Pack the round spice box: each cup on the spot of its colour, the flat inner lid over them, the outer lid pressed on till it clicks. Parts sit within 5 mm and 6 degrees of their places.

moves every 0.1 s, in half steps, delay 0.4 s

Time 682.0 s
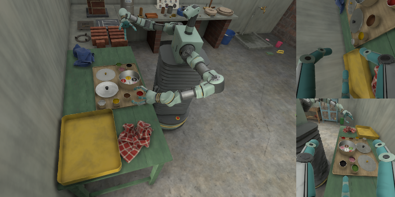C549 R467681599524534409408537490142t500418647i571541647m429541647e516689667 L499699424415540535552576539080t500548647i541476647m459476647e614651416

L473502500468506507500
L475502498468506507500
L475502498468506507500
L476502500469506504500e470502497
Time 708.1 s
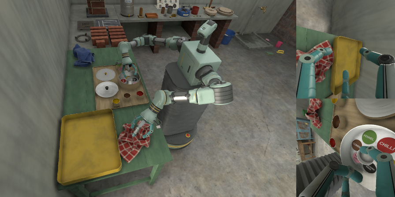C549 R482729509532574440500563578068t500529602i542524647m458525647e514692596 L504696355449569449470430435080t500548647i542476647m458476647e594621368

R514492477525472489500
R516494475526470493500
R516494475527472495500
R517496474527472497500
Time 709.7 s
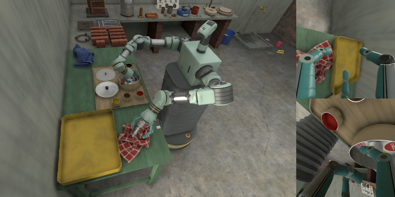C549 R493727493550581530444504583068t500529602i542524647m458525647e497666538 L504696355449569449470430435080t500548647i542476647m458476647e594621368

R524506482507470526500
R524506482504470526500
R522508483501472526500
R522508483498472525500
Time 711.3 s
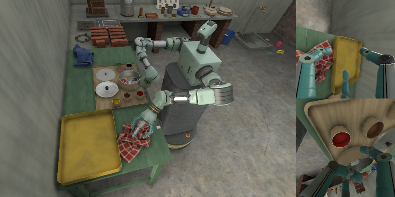C549 R506735479466588532415456530068t500529602i542524647m458525647e500662521 L504696355449569449470430435080t500548647i542476647m458476647e594621369

R512520487
R507516493
hold
R501502501
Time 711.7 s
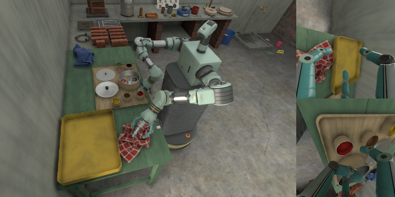C549 R509739475458590513413456522068t500529602i542524647m458525647e499663524 L504696355449569449470430435080t500548647i542476647m458476647e594621368

hold
hold
hold
hold
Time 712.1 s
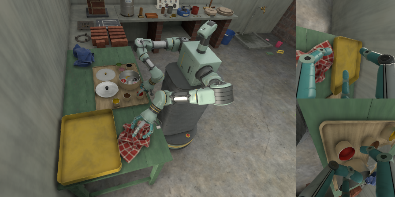C549 R510742473457590510413456521068t500529602i542524647m458525647e500664522 L504696355449569449470430435080t500548647i542476647m458476647e594621369

hold
R501498504
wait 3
R501510501
R503524503499500499500
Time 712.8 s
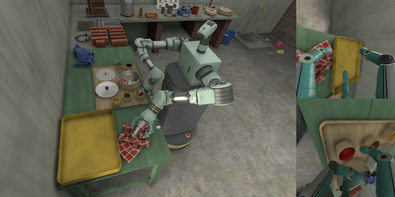C549 R510742473457590510413456521068t500529602i542524647m458525647e500664522 L504696355449569449470430435080t500548647i542476647m458476647e594621369

R503532503
R500532503e500520494
R500526503e503506492
R501518501e501502492
Re502500496
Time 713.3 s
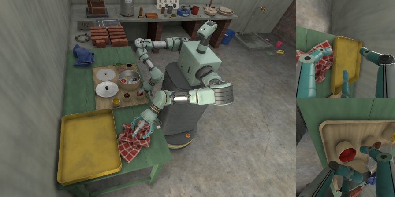C549 R510744473458590510412456521068t500529602i542524647m458525647e500665522 L504696355449569449470430435080t500548647i542476647m458476647e594621369

hold
hold
Ri492495500m508495500
hold
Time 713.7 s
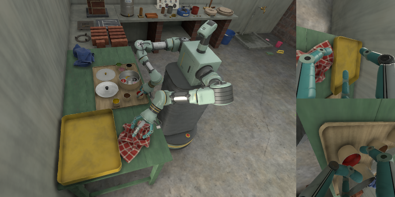C549 R510750473458590510412457521068t500529602i542524647m458525647e500667521 L504696355449569449470430435080t500548647i542476647m458476647e594621369

Ri493496500
hold
Rm502499499
Ri496499499m504498499
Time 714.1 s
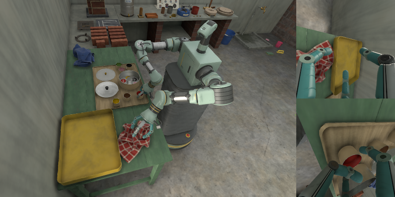C549 R510750473458590510412457521063t500529602i539522647m461523647e500667521 L504696355449569449470430435080t500548647i542476647m458476647e594621369

Ri495499499m505498498
Ri494499499m506498499
Ri493499499m507499499
Ri492499499
hold
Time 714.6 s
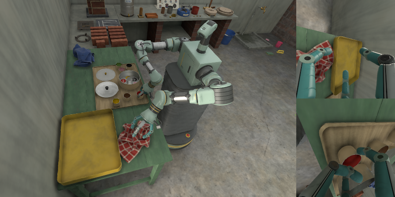C549 R510750473458590510412457521057t500529602i535520647m465520647e500667521 L504696355449569449470430435080t500548647i542476647m458476647e594621369

hold
R501480504
R498456507
R488424516
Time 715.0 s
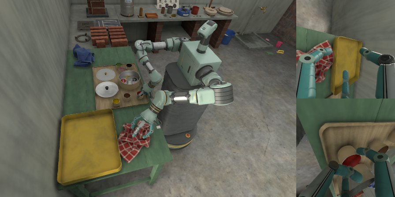C549 R510750473458590510412457521056t500529602i535520647m465519646e500667521 L504696355449569449470430435080t500548647i542476647m458476647e594621369

R476402530
R457402551
R443416569
R428442585e494462617
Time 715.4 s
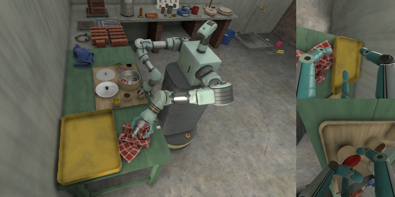C549 R510745474458590510412457521056t500529602i534519647m465519646e500665521 L504696355449569449470430435080t500548647i542476647m458476647e594621369

R421462592
R416480595500502503500
R418492597
R418504597
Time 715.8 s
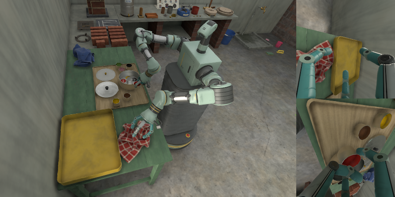C549 R501728484458590510412457521056t500529602i534519647m465519646e499651535 L504696355449569449470430435080t500548647i542476647m458476647e594621369

R421510594
R430514584
R442512567
R462506544
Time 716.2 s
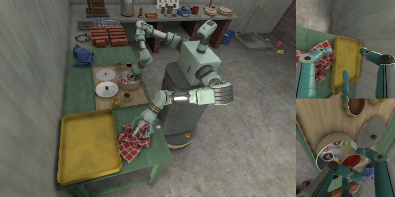C549 R485725501457590510413456521056t500529602i534519647m465519646e499647558 L504696355449569449470430435080t500548647i542476647m458476647e594621368

R480502526
R494498511
hold
hold
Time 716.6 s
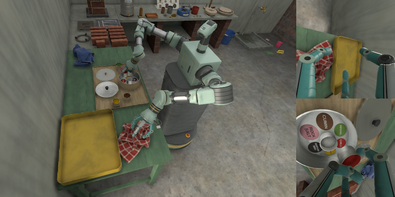C549 R472728516457590510413456521056t500529602i534519647m465519646e503650575 L504696355449569449470430435080t500548647i542476647m458476647e594621368

hold
hold
hold
hold
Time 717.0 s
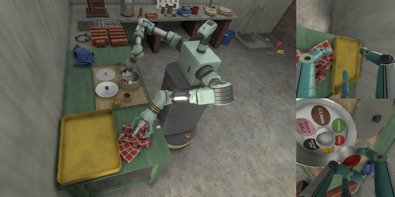C549 R470728518457590510413456521056t500529602i534519647m465519646e504651578 L504696355449569449470430435080t500548647i542476647m458476647e594621368

hold
R503498500
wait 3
R500512500
R497530500501500499500
R497542500
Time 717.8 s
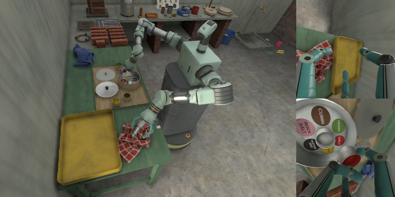C549 R470728518457590510413456521056t500529602i534519647m465519646e504651578 L504696355449569449470430435080t500548647i542476647m458476647e594621368

R499544501
R501550501
R504556502
R503554500
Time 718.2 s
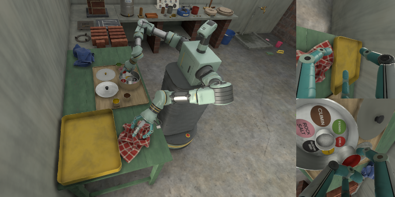C549 R470732518458590510413456521056t500529602i534519647m465519646e503652577 L504696355449569449470430435080t500548647i542476647m458476647e594621368

R501544501
R501530501
R501518501
R503508500
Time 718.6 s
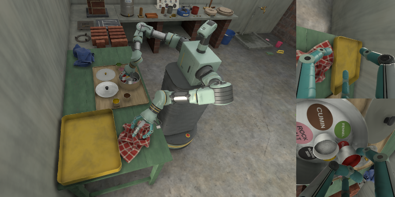C549 R470743518458590511412457521056t500529602i534519647m465519646e501658575 L504696355449569449470430435080t500548647i542476647m458476647e594621368

R501502501
hold
hold
hold
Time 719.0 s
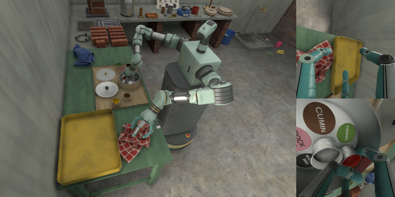C549 R470749518458590511413456521056t500529602i534519647m465519646e501663574 L504696355449569449470430435080t500548647i542476647m458476647e594621368

Ri508505500m495503500
Ri513507499m492505500
Ri515509499m490506500
Ri505503500m496502500
Ri498499500m502499500
Ri490495501m505498500
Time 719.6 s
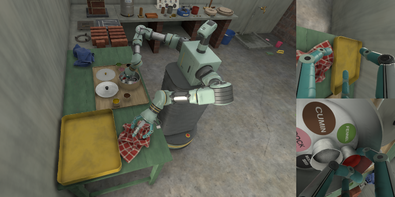C549 R470749518458590511413456521057t500529602i535520647m464519646e501664574 L504696355449569449470430435080t500548647i542476647m458476647e594621368

Rm504498500
Ri496498500m502500500
hold
Ri502501500
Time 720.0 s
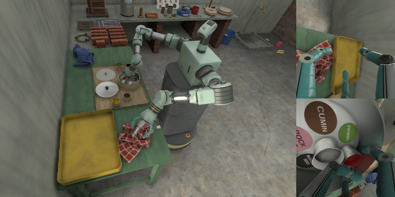C549 R470749518458590511413456521070t500529602i545526646m458523646e501664574 L504696355449569449470430435080t500548647i542476647m458476647e594621368

hold
hold
hold
R501480501
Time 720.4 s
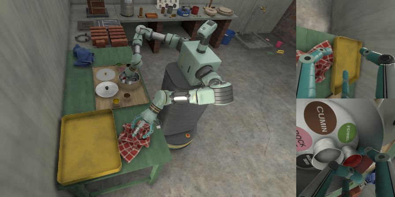C549 R470749518458590511413456521062t500529602i537522647m461522646e501664574 L504696355449569449470430435080t500548647i542476647m458476647e594621368

R501458501
R501430501
R502420506
R496430525
R486456550
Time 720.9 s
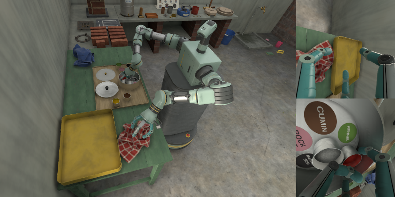C549 R470748518458590511413456521063t500529602i539522647m461522646e501663574 L504696355449569449470430435080t500548647i542476647m458476647e594621368

R474484585
R465504606
R463518618
R462524620
